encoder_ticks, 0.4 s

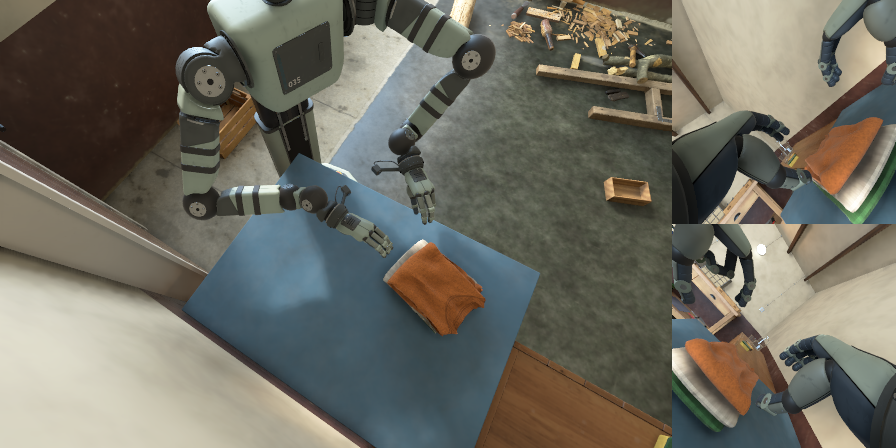R joints 25 40 115 116 -34 35 -148, 530 -74 985, 66 22 -71, 67 23 70, 55, tips 13 5 104, 17 73 105, 4 73 105, -10 74 102. L joints 85 25 31 112 -81 56 -121, 529 64 990, 67 -22 -71, -67 22 -71, 55, tips 12 -6 105, 20 -73 106, 5 -73 105, -8 -34 56. Torso joints 824. Base. Camera 691 -277 1748, -33 18 -93, 57 82 -5
2337,2499,3357,3368,1661,2441,359,55,13,5,104,17,73,105,4,73,105,-10,74,102,3014,2327,2396,3317,1126,2683,673,55,12,-6,105,20,-73,106,5,-73,105,-8,-34,56,824,0,0,2048

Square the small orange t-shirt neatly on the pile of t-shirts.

2337,2498,3357,3368,1661,2441,359,55,13,5,104,17,74,105,4,73,105,-10,75,102,3014,2327,2396,3318,1126,2683,673,55,13,-6,104,20,-72,106,5,-73,105,-8,-33,56,824,5,-49,2103
